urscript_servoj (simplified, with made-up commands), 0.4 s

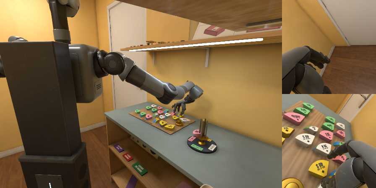R joints 4 56 16 62 87 -76 -66, 446 -619 73, -2 7 -100, 85 53 2, 75, tips 17 36 123, 29 101 125, 6 153 101, -18 103 121. L joints -30 75 55 131 84 -82 23, 416 444 407, 0 -1 -100, -100 -1 0, 96, tips 17 13 122, 29 -106 123, 6 -107 125, -18 -107 121. Torso joints 751. Base. Camera -580 -383 495, 97 6 -25, 6 -100 -1
right: servoj([0.0629, 0.9727, 0.2870, 1.0875, 1.5218, -1.3319, -1.1525])
right: rq_move(56)
right: set_thumb([0.017, 0.036, 0.123])
right: set_index([0.029, 0.101, 0.125])
right: set_middle([0.006, 0.153, 0.101])
right: set_ring([-0.018, 0.103, 0.121])
left: servoj([-0.5320, 1.3017, 0.9608, 2.2931, 1.4684, -1.4375, 0.3988])
left: rq_move(0)
left: set_thumb([0.017, 0.013, 0.122])
left: set_index([0.029, -0.106, 0.123])
left: set_middle([0.006, -0.107, 0.125])
left: set_ring([-0.018, -0.107, 0.121])
set_torso([0.751])
set_base([0.000, 0.000, 0.0000])

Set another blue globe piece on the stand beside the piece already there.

right: servoj([0.0303, 0.9189, 0.2670, 1.1368, 1.4959, -1.2780, -1.1384])
right: rq_move(54)
right: set_index([0.029, 0.102, 0.124])
right: set_ring([-0.018, 0.103, 0.120])
set_base([0.000, 0.000, 0.0001])
